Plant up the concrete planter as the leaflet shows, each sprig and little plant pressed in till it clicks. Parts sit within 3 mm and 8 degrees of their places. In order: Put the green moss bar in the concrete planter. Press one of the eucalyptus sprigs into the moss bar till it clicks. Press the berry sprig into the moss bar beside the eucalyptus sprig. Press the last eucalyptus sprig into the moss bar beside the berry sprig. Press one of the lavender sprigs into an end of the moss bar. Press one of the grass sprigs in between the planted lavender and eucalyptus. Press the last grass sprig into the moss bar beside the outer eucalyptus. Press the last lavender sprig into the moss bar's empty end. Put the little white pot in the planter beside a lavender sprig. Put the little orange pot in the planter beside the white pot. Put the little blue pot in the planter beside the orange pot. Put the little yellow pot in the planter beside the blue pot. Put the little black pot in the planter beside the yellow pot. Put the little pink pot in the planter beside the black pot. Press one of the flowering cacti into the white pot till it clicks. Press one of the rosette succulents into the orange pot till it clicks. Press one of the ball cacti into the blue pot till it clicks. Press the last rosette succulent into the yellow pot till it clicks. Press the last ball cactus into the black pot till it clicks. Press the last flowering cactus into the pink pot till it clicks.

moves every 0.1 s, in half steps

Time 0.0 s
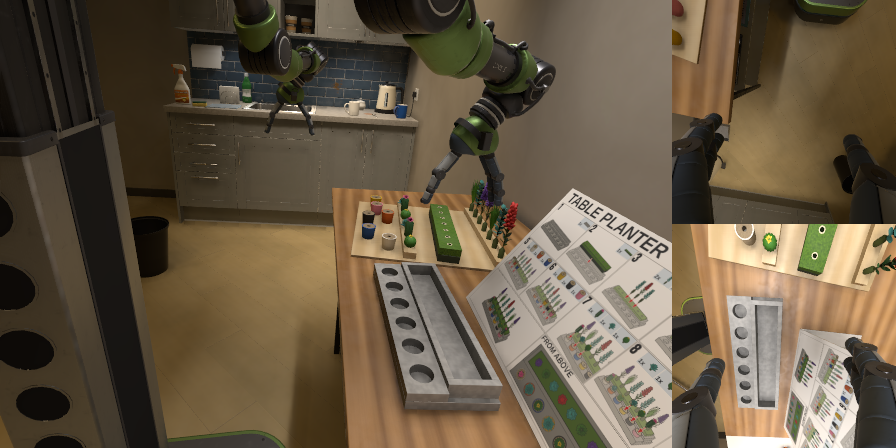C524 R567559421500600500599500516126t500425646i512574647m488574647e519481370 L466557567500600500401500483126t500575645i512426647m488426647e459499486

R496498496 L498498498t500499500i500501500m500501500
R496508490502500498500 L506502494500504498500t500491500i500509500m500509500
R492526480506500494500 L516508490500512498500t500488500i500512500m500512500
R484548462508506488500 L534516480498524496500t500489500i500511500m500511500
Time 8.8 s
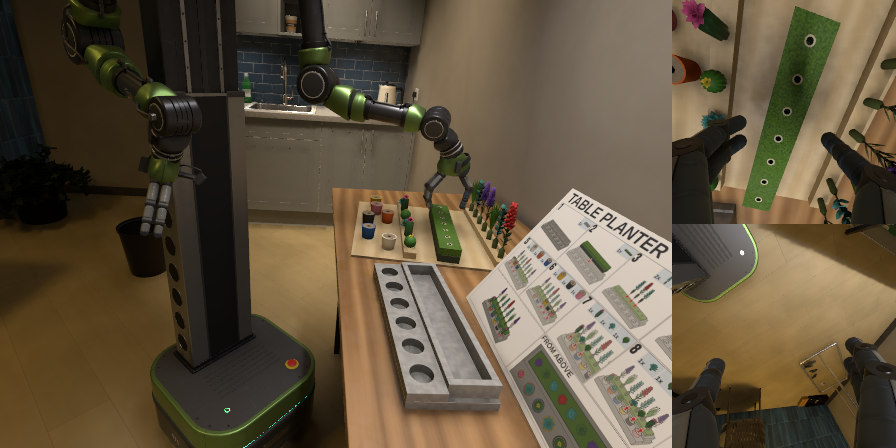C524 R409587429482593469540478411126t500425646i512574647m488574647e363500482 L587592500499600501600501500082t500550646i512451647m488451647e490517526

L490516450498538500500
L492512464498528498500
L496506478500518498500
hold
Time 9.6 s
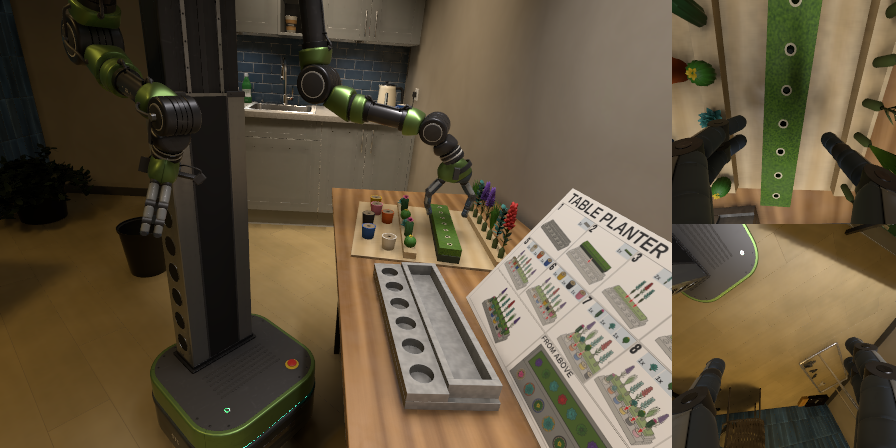C524 R409587429482593469540478411126t500425646i512574647m488574647e363500482 L586594494500600501599500483082t500550646i512451647m488451647e490517526

L496520500t500497500i500504500m500504500
L496540500498498500500
L496554500t500497500i500504500m500504500
L498554500t500496500i500504500m500504500
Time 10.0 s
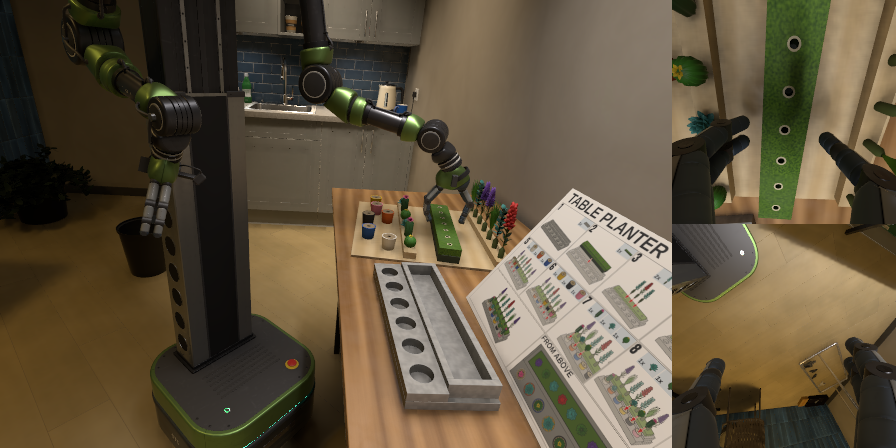C524 R409587429482593469540478411126t500425646i512574647m488574647e363500482 L586600494500600500599500484075t500547646i512455647m488455647e491517525

L498538500i500505500m500505500
Lt500496500
Lt500496500i500505500m500505500
Lt500496500i500505500m500505500
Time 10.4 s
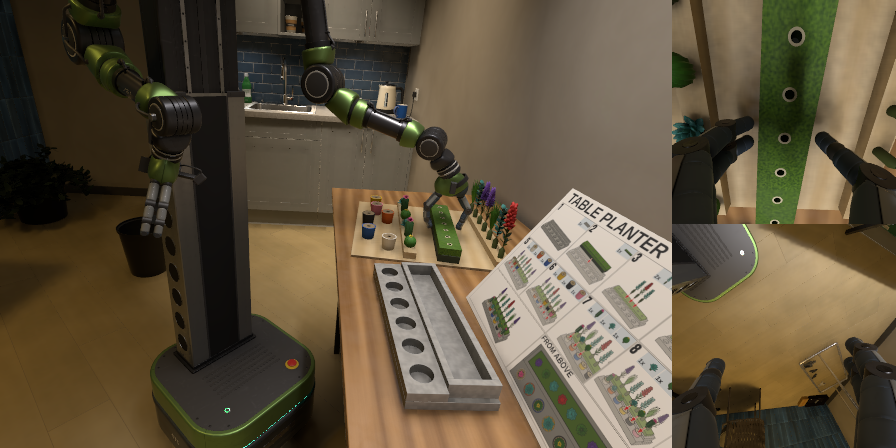C524 R409587429482593469540478411126t500425646i512574647m488574647e363500482 L586604494500600500599500484065t500543646i512460647m488460647e493517525

Lt500496500i500505500m500505500
Lt500495500i500505500m500505500
Lt500495500i500505500m500505500
Lt500495500i500505500m500505500
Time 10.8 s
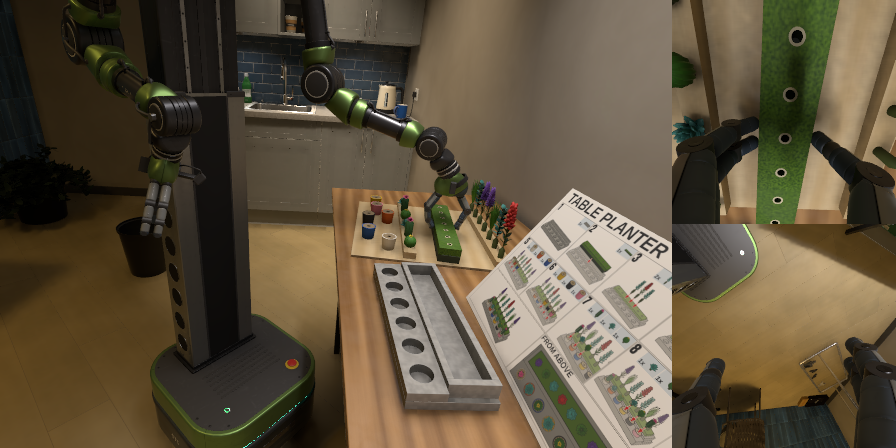C524 R409587429482593469540478411126t500425646i512574647m488574647e363500482 L586604494500600500599500484054t500537646i512466647m488466647e493517525

Lt500495500i500505500m500505500
L500498500t500499499i500501499m500501499
L500488500t500490497i500507498m500507498
L500476500t500481495i500514497m500514497
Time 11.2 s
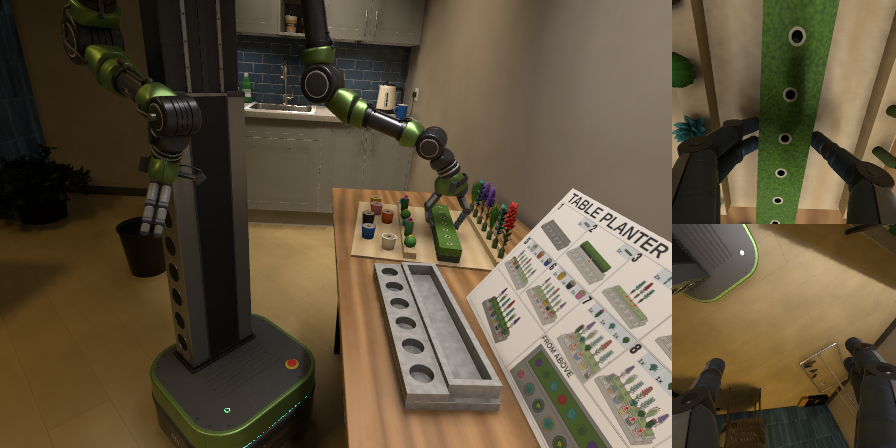C524 R409587429482593469540478411126t500425646i512574647m488574647e363500482 L586603494500600500599500484051t500535645i512467646m488467646e493517525

L500460500t500475492i500519495m500520495
L498452500t500476493i500520495
L498460500m500520495
Lt500477494
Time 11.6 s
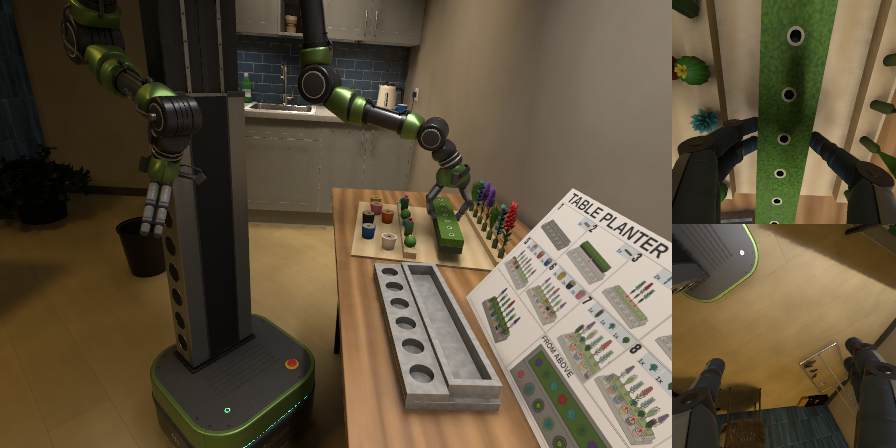C524 R409587429482593469540478411126t500425646i512574647m488574647e363500482 L586597494500600500599500484049t500533644i512467646m488467646e491517526

hold
hold
hold
L496476492500500502500
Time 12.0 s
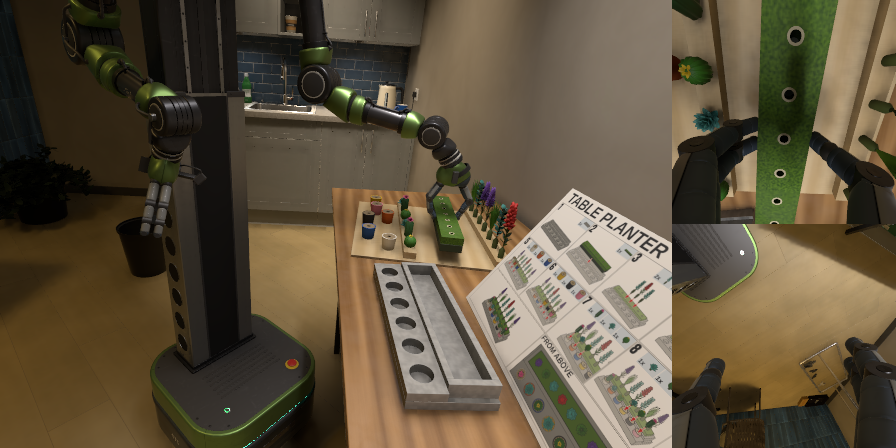C524 R409587429482593469540478411126t500425646i512574647m488574647e363500482 L586596494500600500599500484049t500533644i512467646m488467646e491517526

L490456478
L476440448500498502500
L462436418500496500500
L452442394500494500500
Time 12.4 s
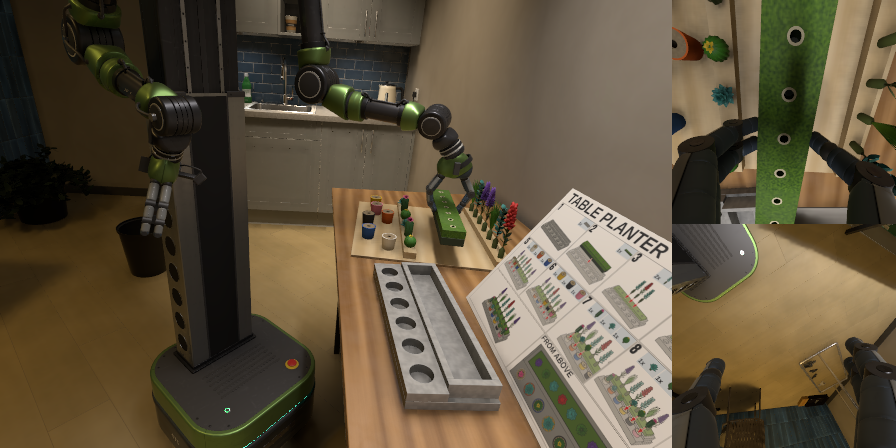C524 R409587429482593469540478411126t500425646i512574647m488574647e363500482 L582588485499600500599501485049t500533644i512467646m488467646e489517525

L446450378500494500500
L443462370500494502500
L441468366500492502500
L439476366500492502500
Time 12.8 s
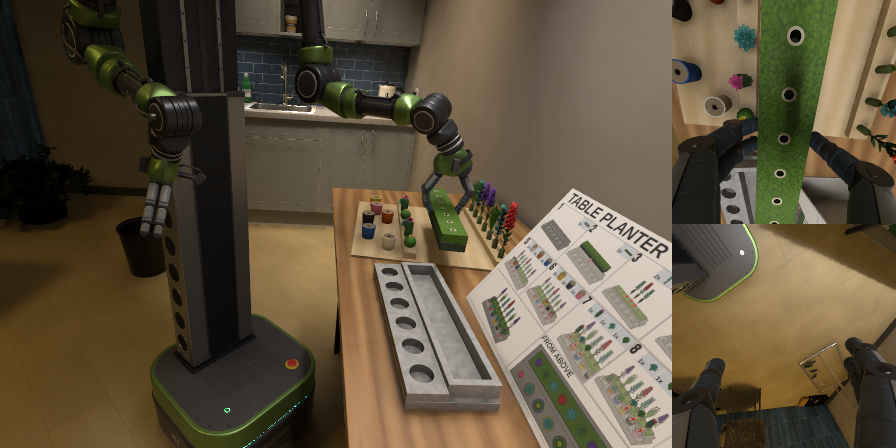C524 R409587429482593469540478411126t500425646i512574647m488574647e363500482 L573582464499600500599501489049t500533644i512467646m488467646e490517521

L439480366498490502500
L439482366498490500500
L439484366498490500500
L441490368500488502500
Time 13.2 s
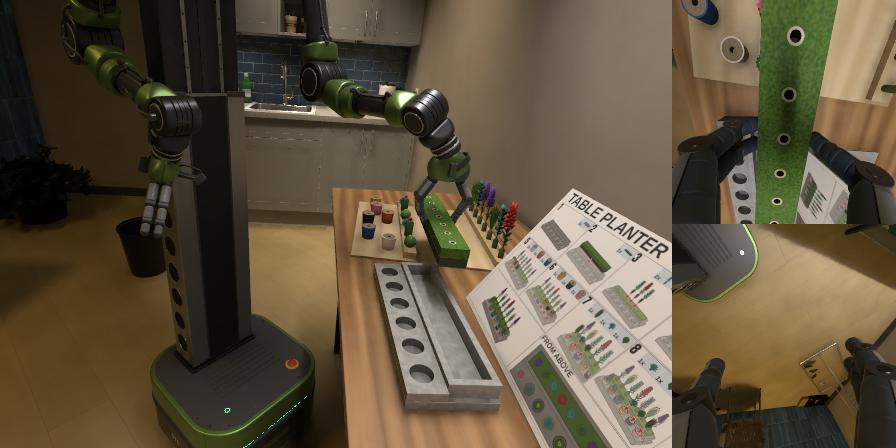C524 R409587429482593469540478411126t500425646i512574647m488574647e363500482 L565579444499600500600501494049t500533644i512467646m488467646e493515512

L444496376500488502500
L454506398500490502500
L466512426500492500500
L480512458
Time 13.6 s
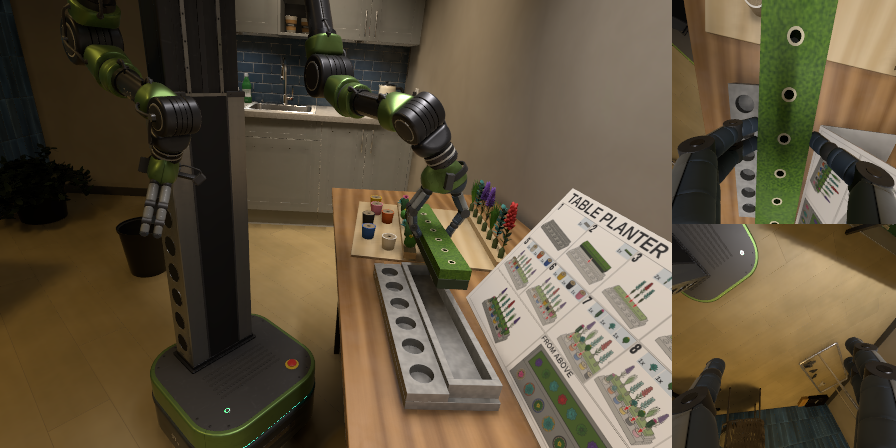C524 R409587429482593469540478411126t500425646i512574647m488574647e363500482 L557581425498600500600502500049t500533644i512467646m488467646e497511500

hold
hold
hold
L498498502498500500500
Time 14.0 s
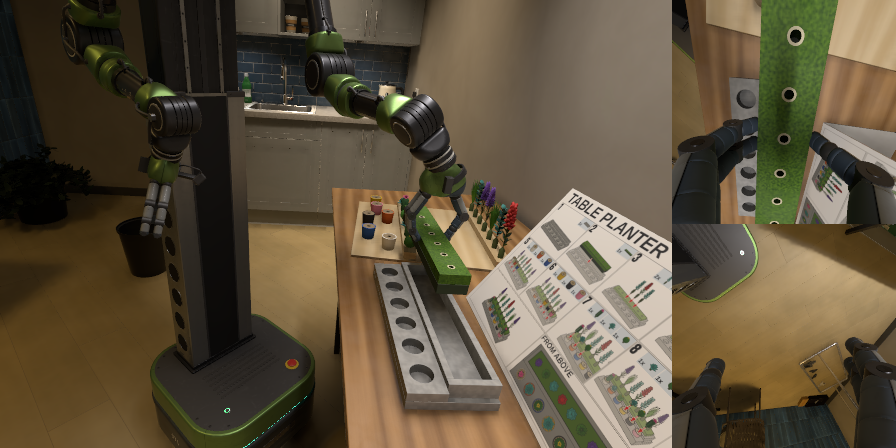C524 R408587429482593469540478411126t500425646i512574647m488574647e363500482 L556581424498600500600502501049t500533644i512467646m488467646e497510498

hold
hold
B503497500
B510488500
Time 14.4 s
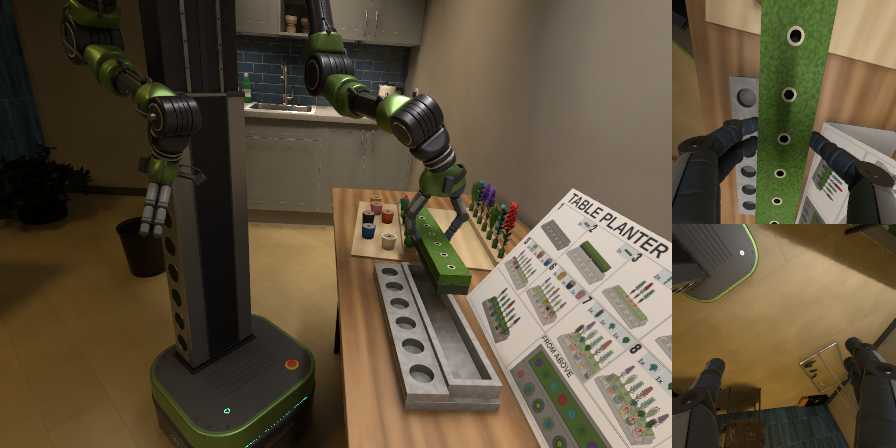C524 R409587428482593469540478411126t500425646i512574647m488574647e363500482 L556581423498600499600502501049t500533644i512467646m488467646e497510497

B520477501
B529467501
B535461501
B536460501
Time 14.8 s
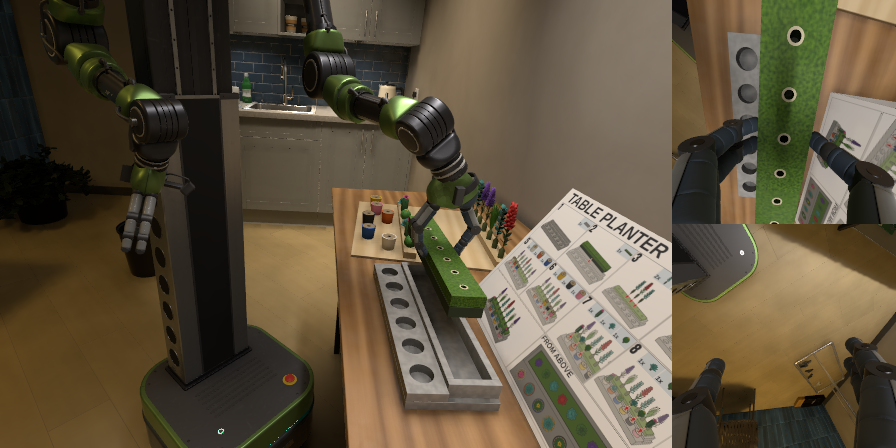C524 R409587408482593469540478411126t500425646i512574647m488574647e364500465 L556581403498600499600502501049t500533644i512467646m488467646e497510480

B532464502
B524472501
B514483501
hold
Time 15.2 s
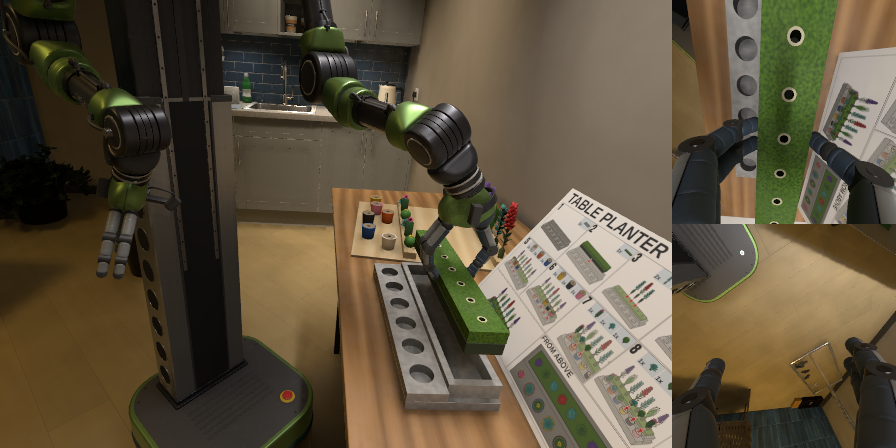C524 R409587393482594470540479411126t500425646i512574647m488574647e362500447 L556582388498600500600502502049t500533644i512467646m488467646e497511464

hold
hold
hold
hold
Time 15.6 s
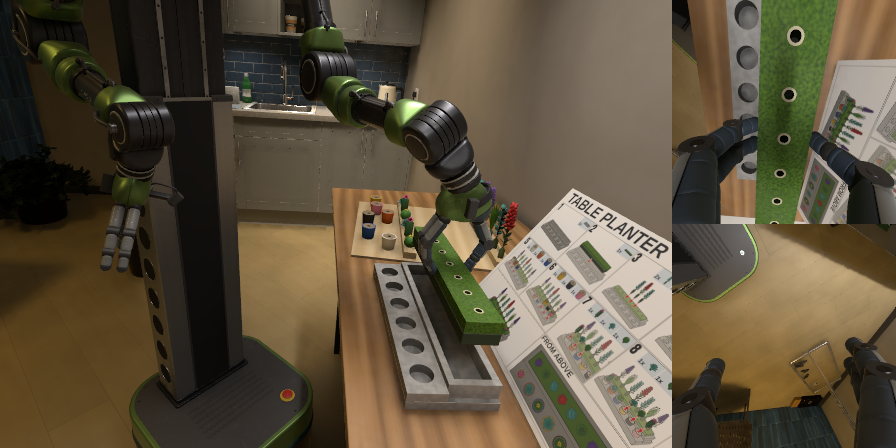C524 R409586396482593469540478411126t500425646i512574647m488574647e363500447 L556581392498600499600502502049t500533644i512467646m488467646e497510464

hold
hold
hold
hold
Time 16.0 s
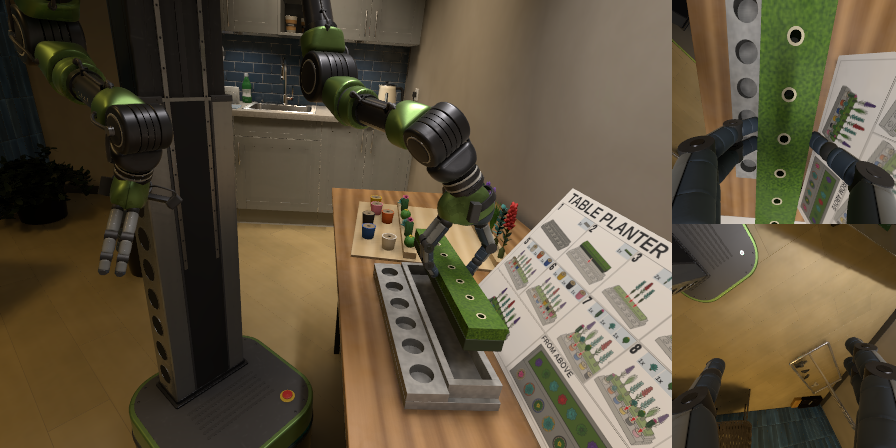C524 R409587394482593469540478411126t500425646i512574647m488574647e363500447 L557582390498600500600502502049t500533644i512467646m488467646e497510464

hold
hold
Lt500478495i500521495m500521495
hold
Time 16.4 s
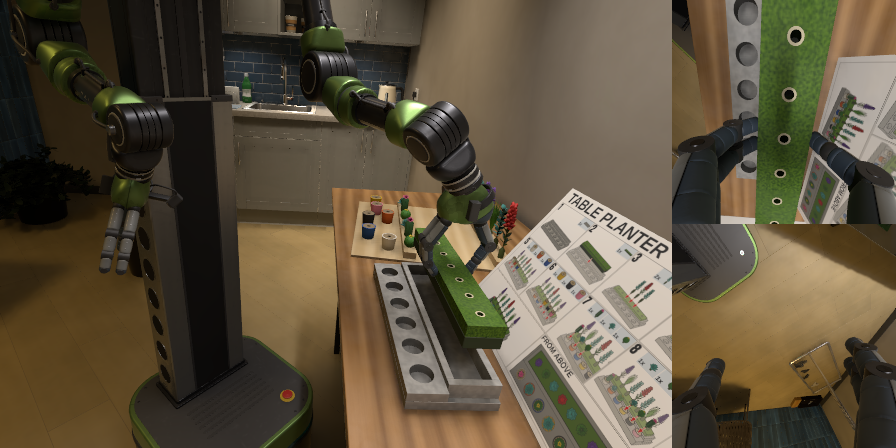C524 R409587395482593469540478411126t500425646i512574647m488574647e363500447 L556581390498600499600502502049t500534645i512468646m488468646e497510464

L498500500
L498514502
L496532504500498500500
L496546504
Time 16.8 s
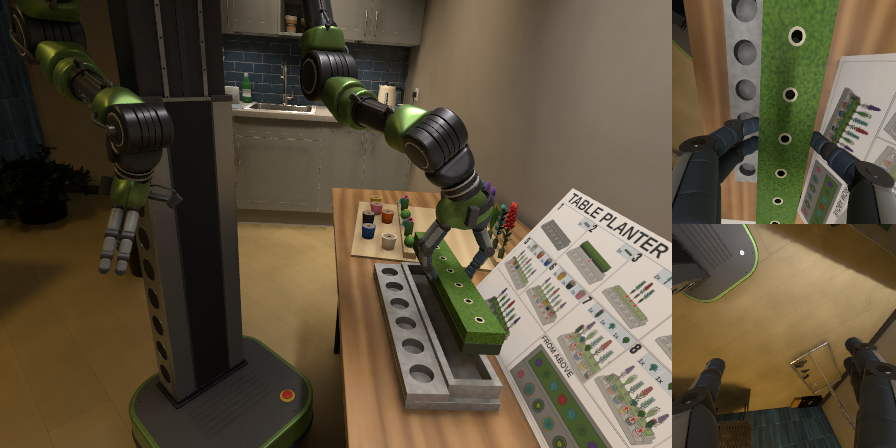C524 R409587394482593469540478411126t500425646i512574647m488574647e363500447 L556584390498600500600502502049t500534645i512468646m488468646e497510463

L496548504
L498536502
L498520502
hold
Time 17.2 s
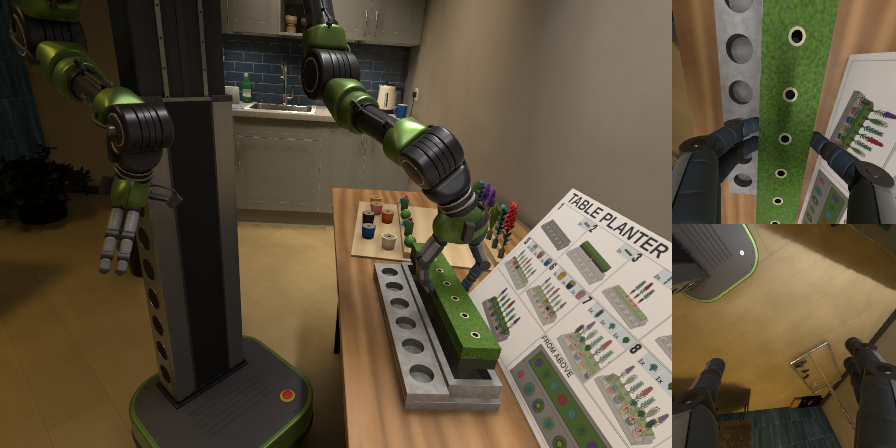C524 R409587394482593469540478411126t500425646i512574647m488574647e363500447 L556591390498600500600502503049t500534645i512468646m488468646e498509462

hold
hold
hold
hold
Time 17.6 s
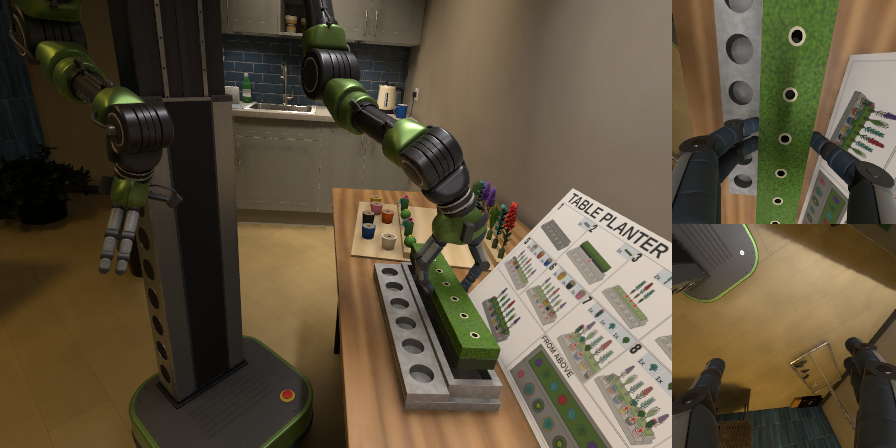C524 R409587395482593469540478411126t500425646i512574647m488574647e363500447 L556591390498600500600502503049t500534645i512468646m488468646e498509462

hold
L500498502
hold
hold
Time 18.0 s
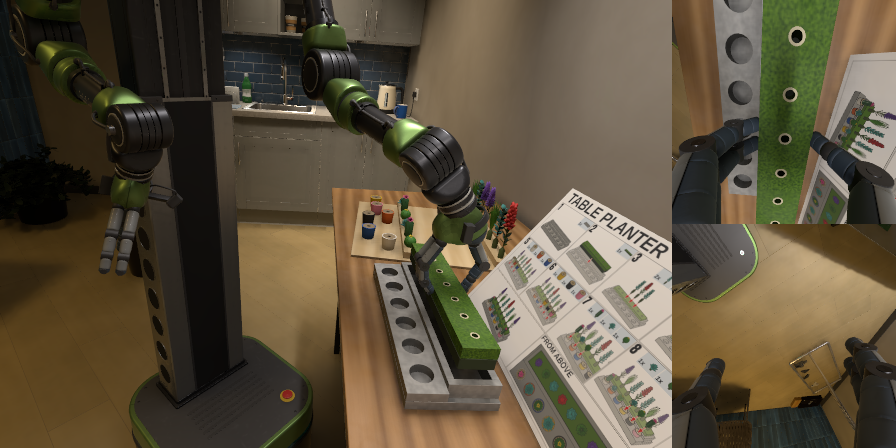C524 R409587394482593469540478411126t500425646i512574647m488574647e363500447 L556591390498600500600502503049t500534645i512468646m488468646e498509462

L500498502
L500502502
L500504502500500498500
L498506502
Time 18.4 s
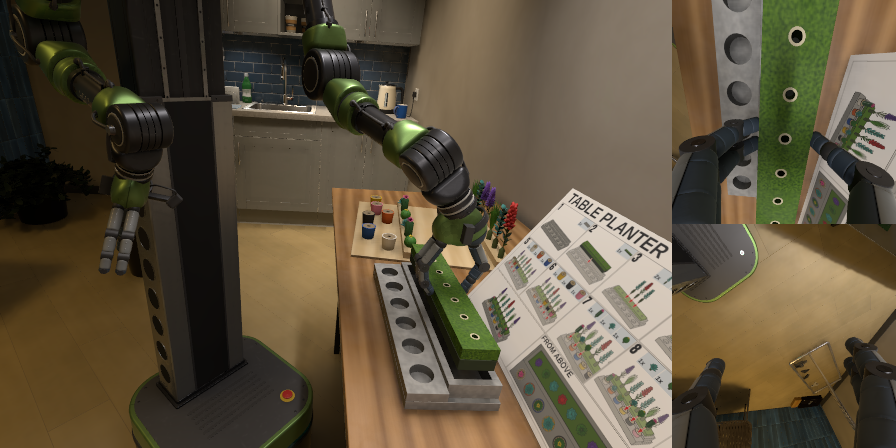C524 R409587394482593469540478411126t500425646i512574647m488574647e363500447 L556591391498600500600502503049t500534645i512468646m488468646e498509461

L498508502
L498508504
L498510504
L498510502
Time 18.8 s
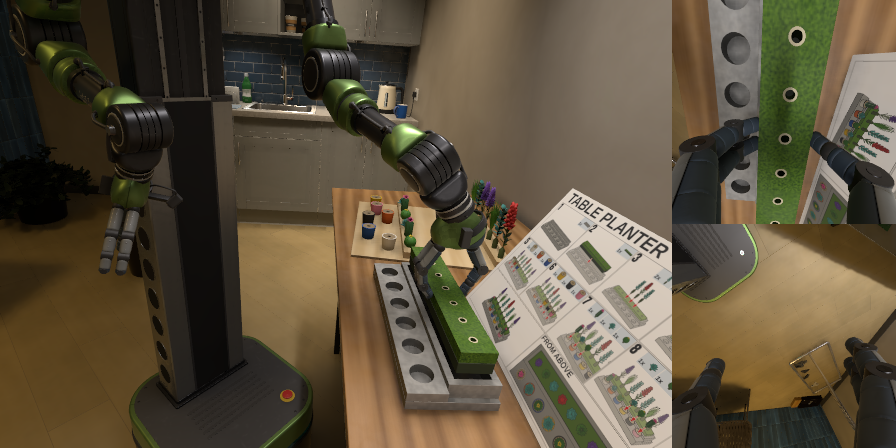C524 R409587394482593469540478411126t500425646i512574647m488574647e363500447 L556593391499600500600501503049t500534645i512468646m488468646e498509461

L498512502
L498512502
L498512502
L500512502
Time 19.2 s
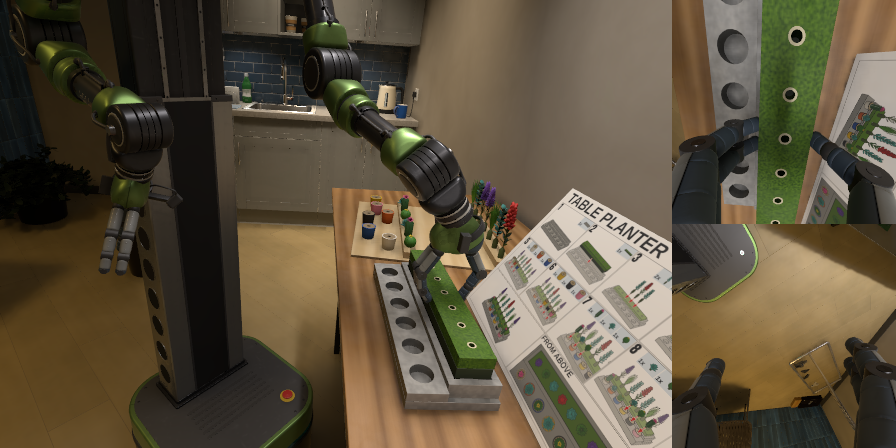C524 R409587394482593469540478411126t500425646i512574647m488574647e363500447 L556596391499600500600501503049t500534645i512468646m488468646e499509460

L500512502
L500512502
L500512502
L498512502
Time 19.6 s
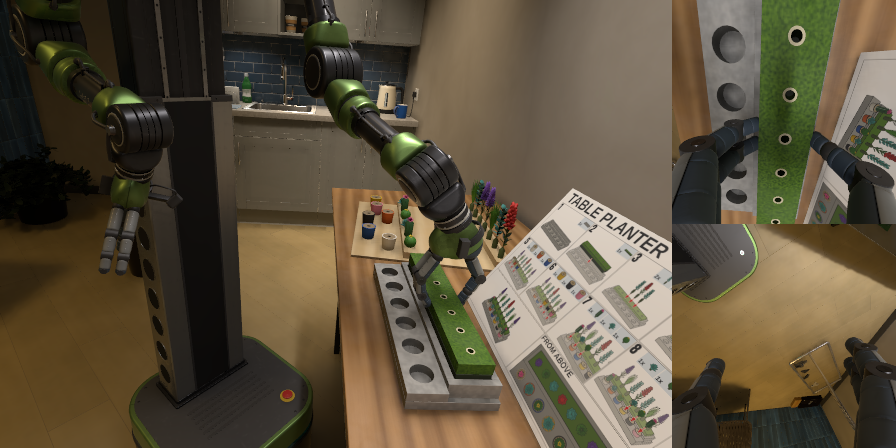C524 R409587394482593469540478411126t500425646i512574647m488574647e363500447 L556598391499600500600501503049t500534645i512468646m488468646e499508459

L498512502
L498512502
L500512502
L500512502
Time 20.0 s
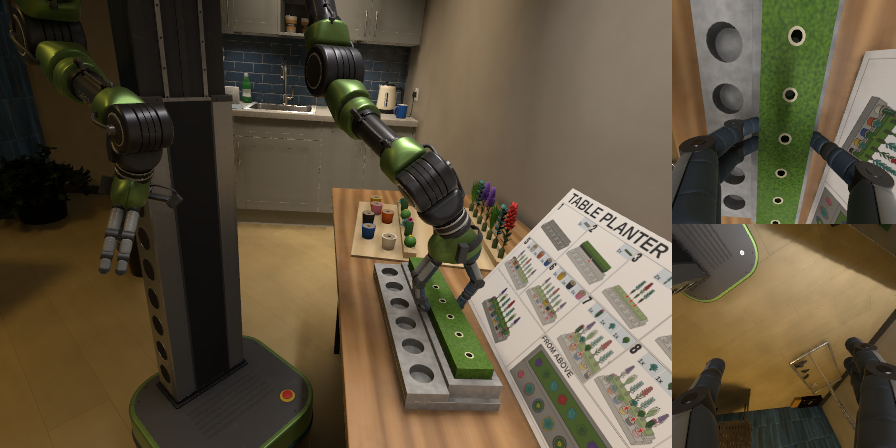C524 R409587394482593469540478411126t500425646i512574647m488574647e363500447 L556601391499600500600501503049t500534645i512468646m488468646e500507458

L500512502
L498512502
L498498502
hold
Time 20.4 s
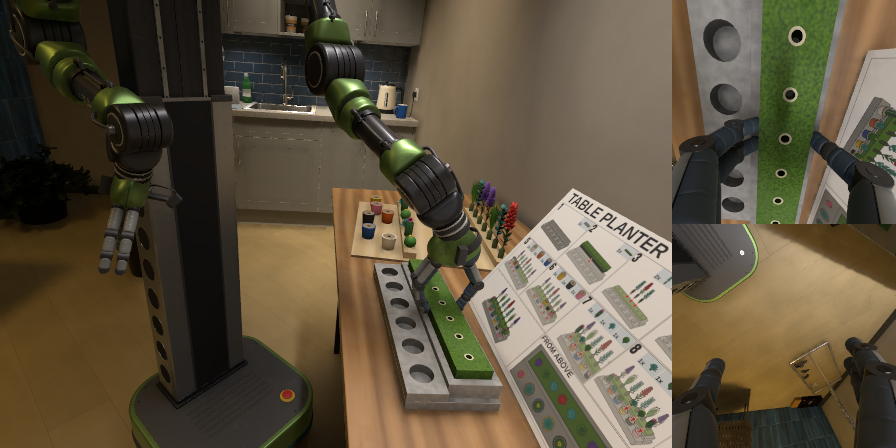C524 R409587395482593469540478411126t500425646i512574647m488574647e363500447 L556601391499600500600501503049t500534645i512469646m488468646e500507457

hold
hold
hold
hold
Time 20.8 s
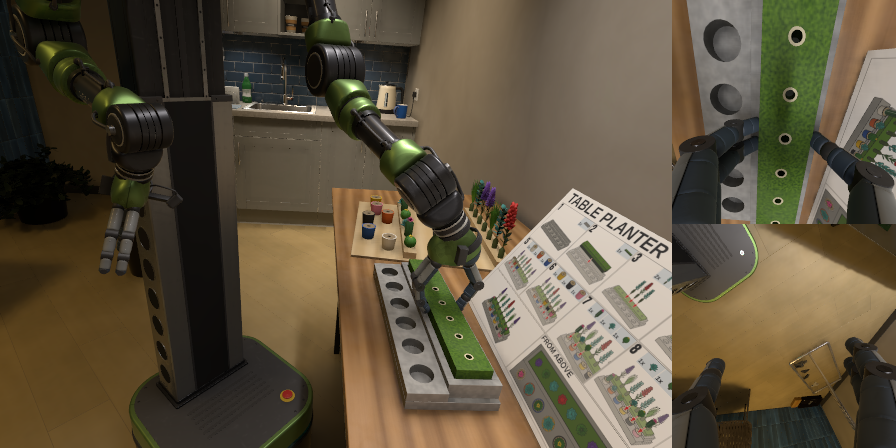C524 R409587394482593469540478411126t500425646i512574647m488574647e363500447 L556601391499600500600501503049t500534645i512468646m488468646e500507458

Lt500479495i500518495m500518495
Lt500490498i500508498m500508498
L500498502500498500500t500501500i500499500m500499500
Lt500502500i500498500m500498500
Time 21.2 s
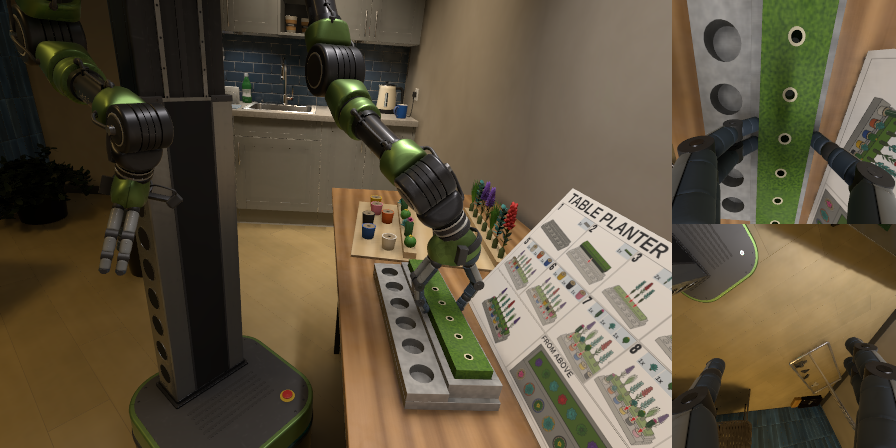C524 R409587394482593469540478411126t500425646i512574647m488574647e363500447 L556601391499600500600501503052t500536645i512467646m488467646e500507458

Lt500503500i500498500m500498500
L498498502500500500500t500503500i500497500m500497500
Lt500505500i500493500m500493500
Lt500503500i500494500m500494500
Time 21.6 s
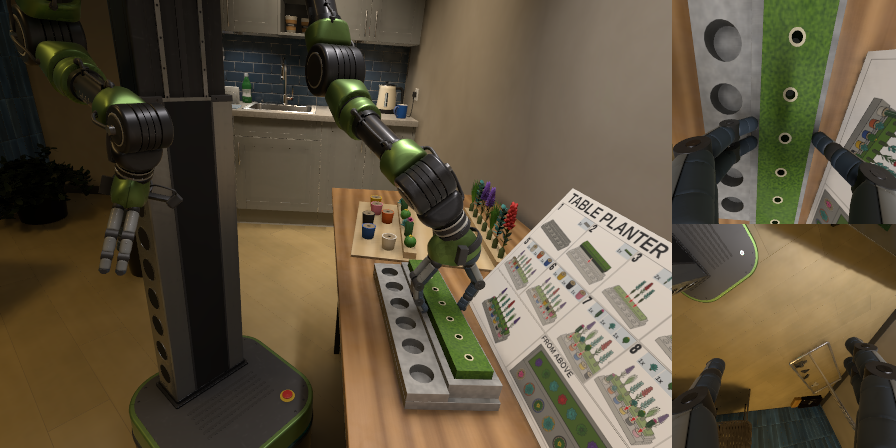C524 R409587394482593469540478411126t500425646i512574647m488574647e363500447 L556601391499600500600501503061t500540645i512462646m488462647e500507457

Li500496500m500496500
Lm500499500
hold
L500496502
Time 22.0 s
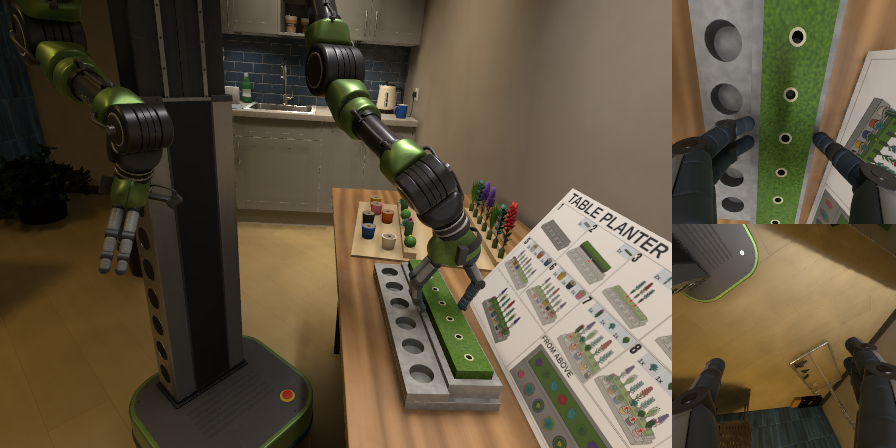C524 R409587394482593469540478411126t500425646i512574647m488574647e363500447 L556601391499600500600501503063t500541645i512460646m488460646e500507457

L500492502
L502480512
L504466528
L508452556500498500500
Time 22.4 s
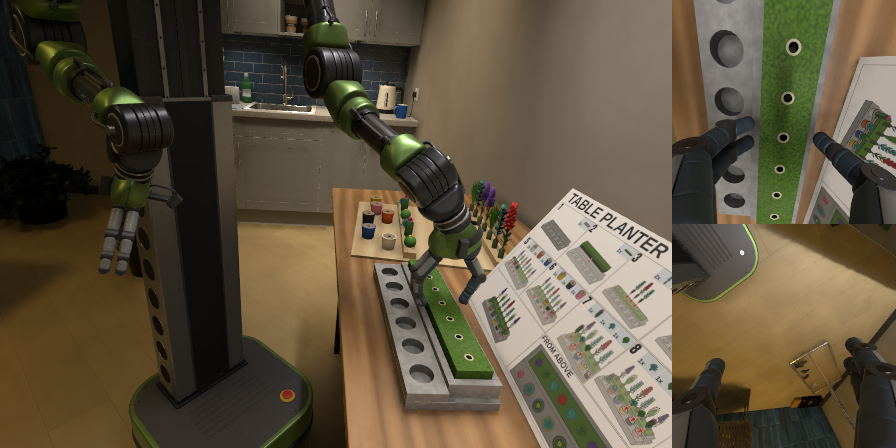C524 R409587394482593469540478411126t500425646i512574647m488574647e363500447 L556599392499600500600501503064t500541645i512460646m488460646e499508460

L514442586500496500500
L518438610500492500500
L520440624500492500500
L520442628500490498500
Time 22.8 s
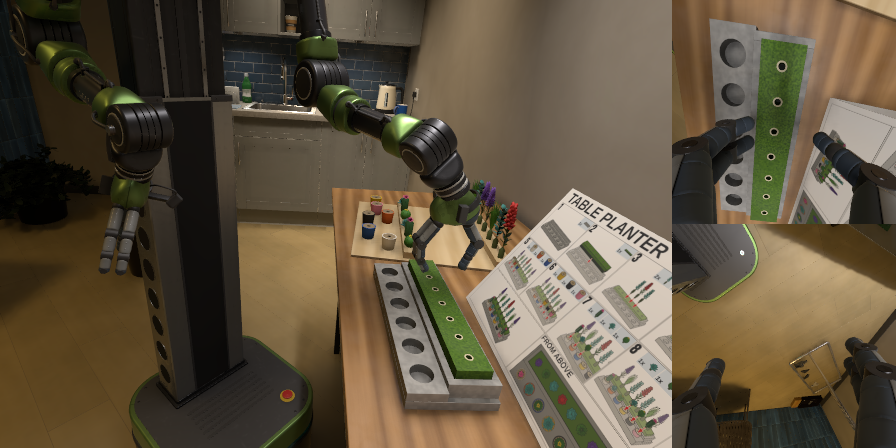C524 R409587395482593469540478411126t500425646i512574647m488574647e363500447 L560588410499600499600501507064t500541645i512460646m488460646e493514475

L523444632500488498500
L523446632502486500500
L525448634502486500500
L529450634502484500500
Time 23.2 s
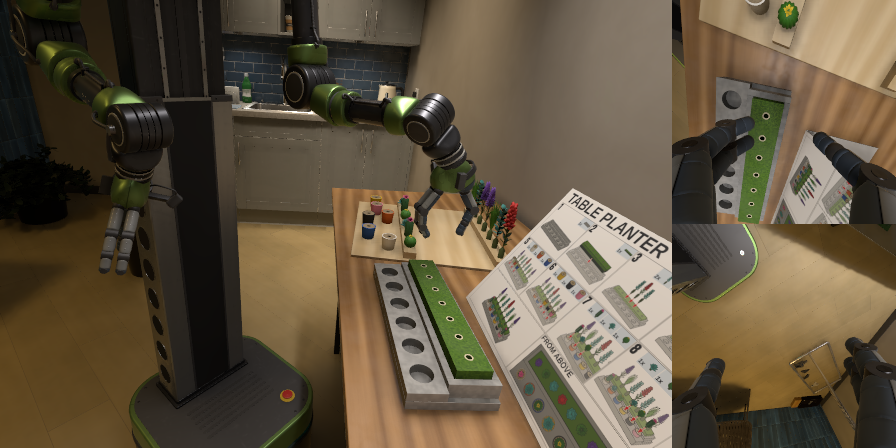C524 R409587395482593469540478411126t500425646i512574647m488574647e363500447 L563580431499600499599501514064t500541645i512460646m488460646e486517488

L533454634502482500500
L537458634502480500500
L541462632502478498500
L549464630502478498500
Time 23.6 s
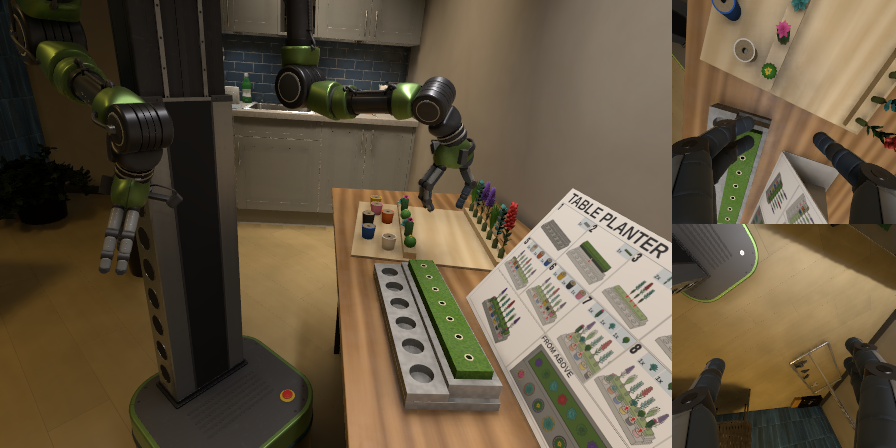C524 R409587395482593469540478411126t500425646i512574647m488574647e363500447 L570573453500600500597500526064t500541645i512460646m488460646e480518494

L552468628502476498500
L560472628502478500500
L564476626502478500500
L572480624502480500500
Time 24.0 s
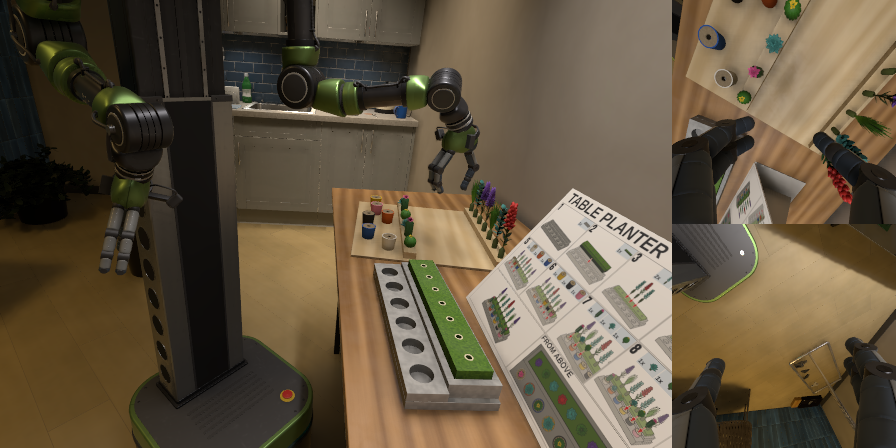C524 R409587395482593469540478411126t500425646i512574647m488574647e363500447 L578569471500600500593501536064t500541645i512460646m488460646e481518495

L576484620502480498500
L580488618502482498500
L584492616500484498500
L588496614500486498500
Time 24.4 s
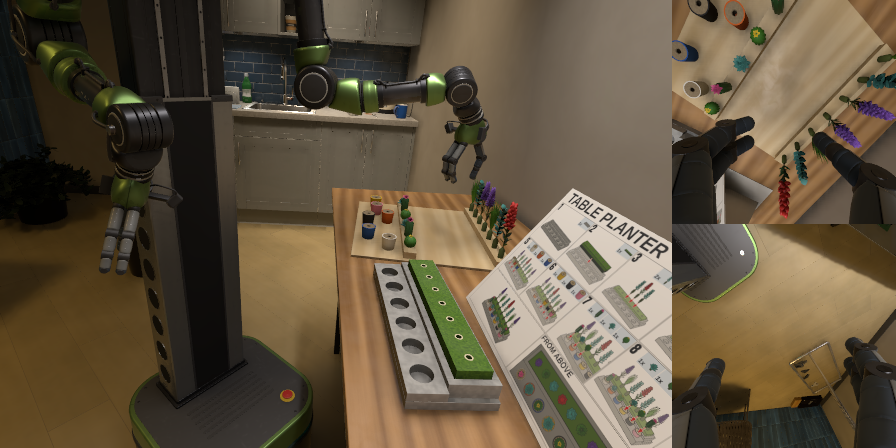C524 R409587395482593469540478411126t500425646i512574647m488574647e363500447 L593567493500600499589500546064t500541645i512460646m488460646e490517494

L588498612500488500500
L590500612502490500500
L590502612502492498500
L588506610502494498500
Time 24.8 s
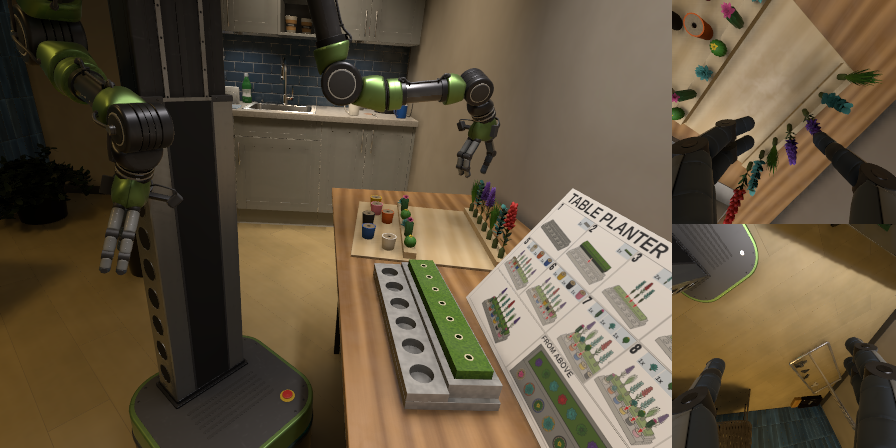C524 R409587395482593469540478411126t500425646i512574647m488574647e363500447 L608567511500600500586501551064t500541645i512460646m488460646e505514497

L584510606
L570516588502496498500
L552522566
L532520540
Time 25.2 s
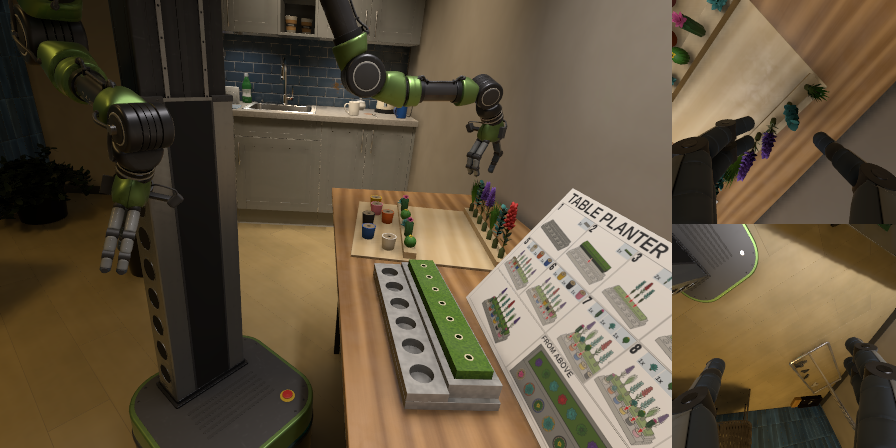C524 R409587395482593469540478411126t500425646i512574647m488574647e363500447 L619571525500600500585500553064t500541645i512460646m488460646e518509502

hold
hold
hold
L496498500500500500500
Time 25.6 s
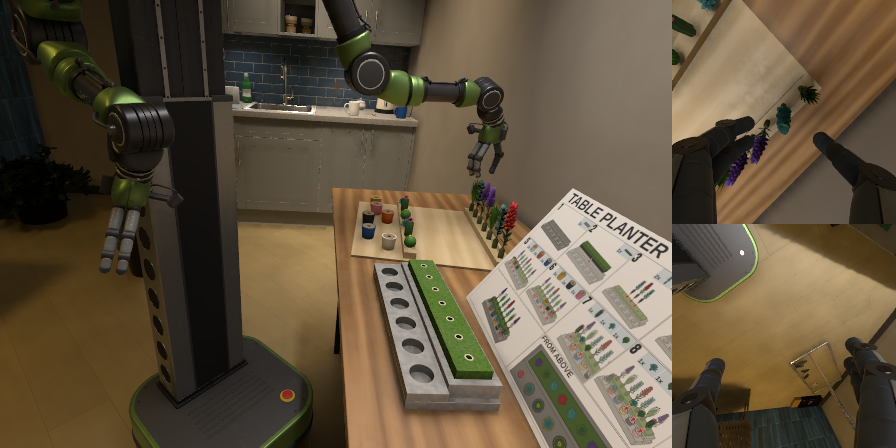C524 R409587395482593469540478411126t500425646i512574647m488574647e363500447 L620572526500600500585500553064t500541645i512460646m488460646e520508503

hold
L498504498t500495500i500505500m500505500
L502520496
L504540492500502500500t500495500i500505500m500505500
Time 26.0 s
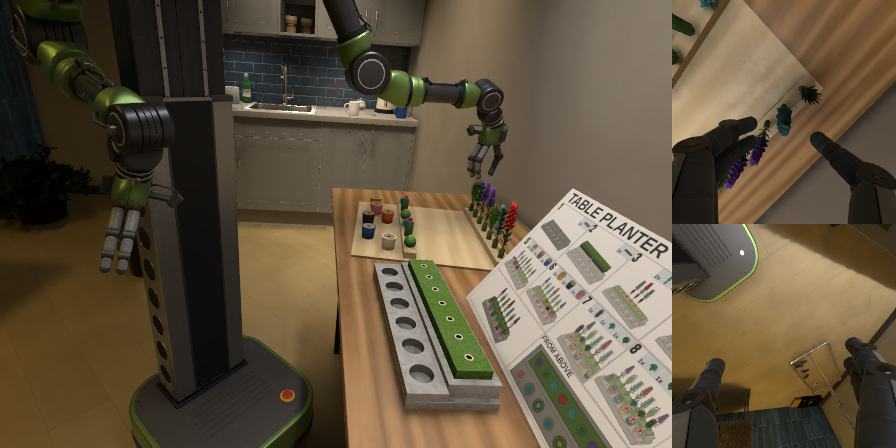C524 R409587395482593469540478411126t500425646i512574647m488574647e363500447 L621573526500600500585500553056t500537645i512464646m488464647e521507503

L504558494t500495500i500505500m500505500
L500568496t500496500i500505500m500505500
L498566498t500495500i500505500m500505500
L498554500t500496500i500505500m500505500
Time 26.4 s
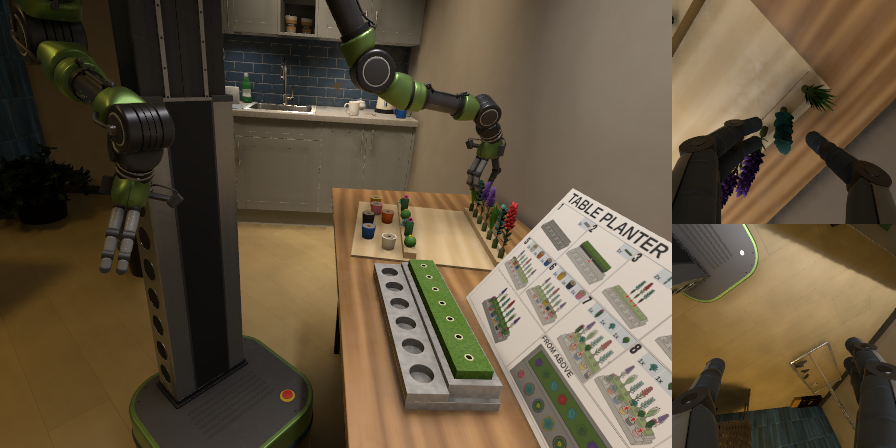C524 R409587395482593469540478411126t500425646i512574647m488574647e363500447 L621584525500600500585500552046t500532645i512469647m488469647e524506503

L498532500t500496500i500505500m500505500
Lt500496500i500505500m500505500
Lt500496500i500505500m500505500
Lt500496500i500505500m500505500
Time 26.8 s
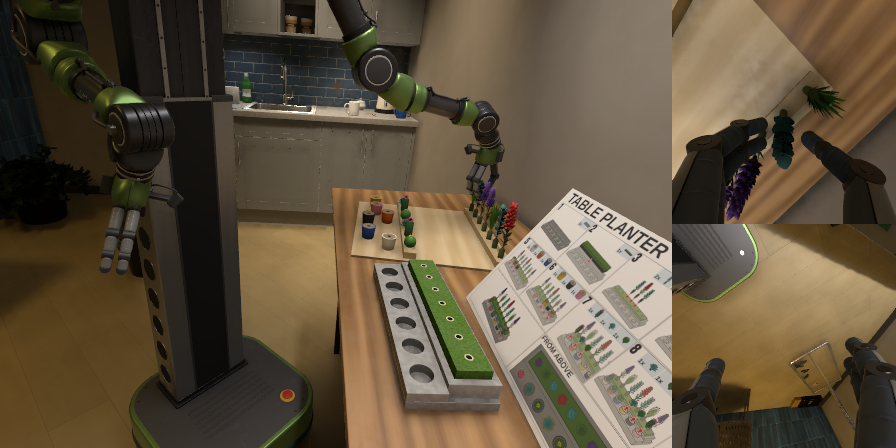C524 R409587395482593469540478411126t500425646i512574647m488574647e363500447 L621587525500600500585500552035t500527645i512475647m488475647e525505503

Lt500496500i500505500m500505500
Lt500496500i500505500m500505500
Lt500496500i500505500m500505500
Lt500496500i500505500m500505500
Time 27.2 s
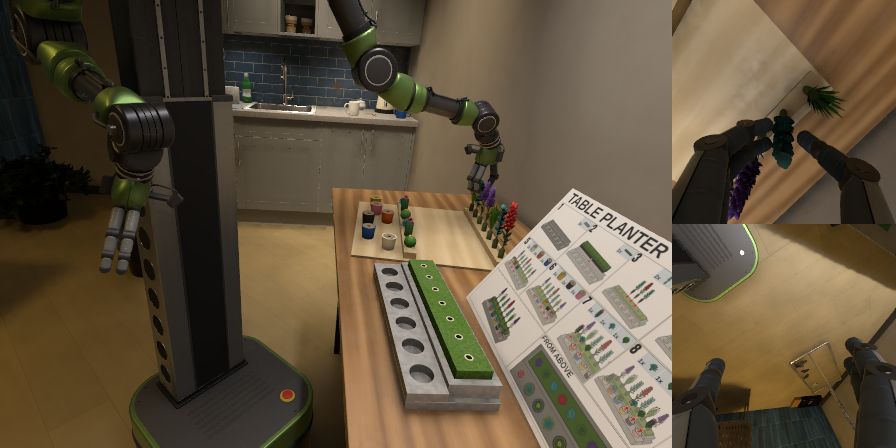C524 R409587395482593469540478411126t500425646i512574647m488574647e363500447 L621587525500600500585500552025t500522645i512480647m488481647e525505503

Lt500496500i500505500m500505500
Lt500496500i500505500m500505500
Lt500496500i500505500m500505500
Lt500499499i500502499m500502499
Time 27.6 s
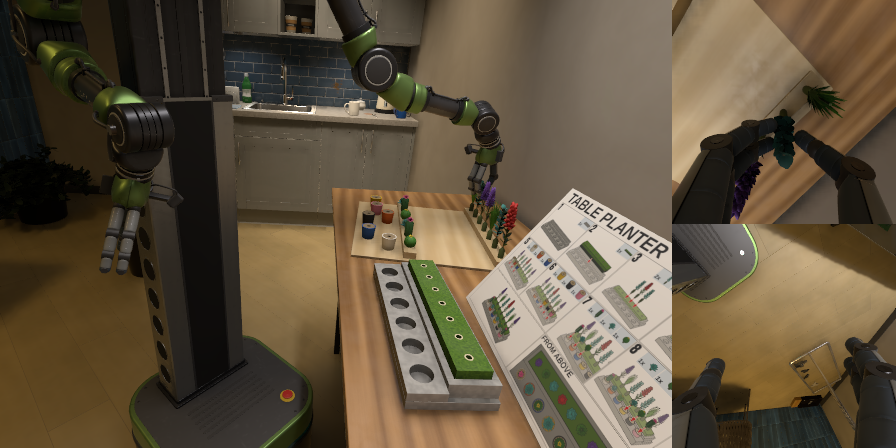C524 R409587395482593469540478411126t500425646i512574647m488574647e363500447 L621587525500600500585500552019t500520646i512484647m488484647e525505503

Lt500490496i500508497m500508497
Lt500481492i500514494m500514494
L498488500t500478490i500517493m500517493
L498476500
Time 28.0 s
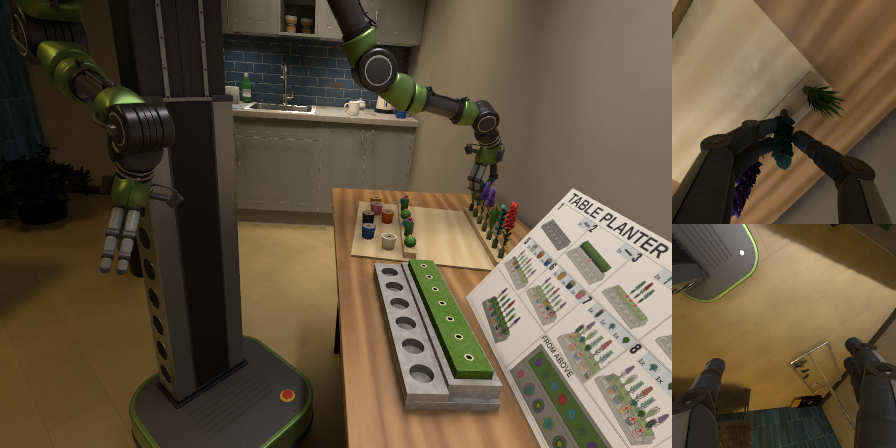C524 R409587395482593469540478411126t500425646i512574647m488574647e363500447 L621587525500600500585500552016t500517644i512485646m488485646e525505503

L498462500i500518493m500518493
L496456500
L496450500
L496454498
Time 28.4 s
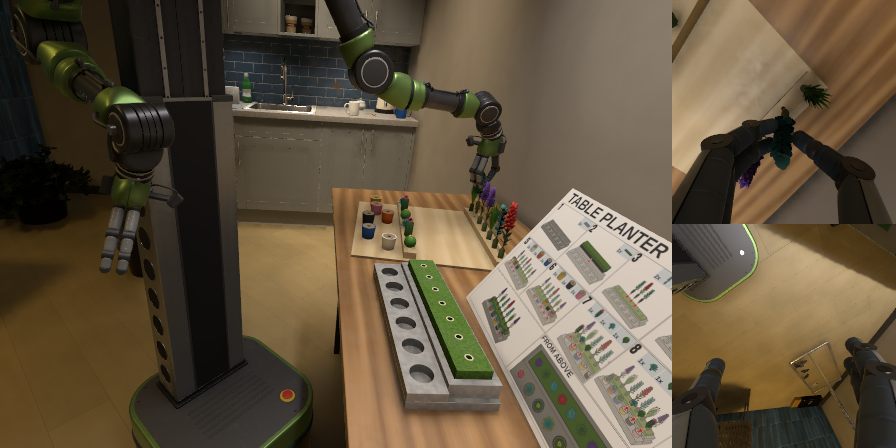C524 R409587395482593469540478411126t500425646i512574647m488574647e363500447 L621580526500600500585500552015t500517644i512485646m488485646e523506503

L498468498
L498482498
L498492500
hold
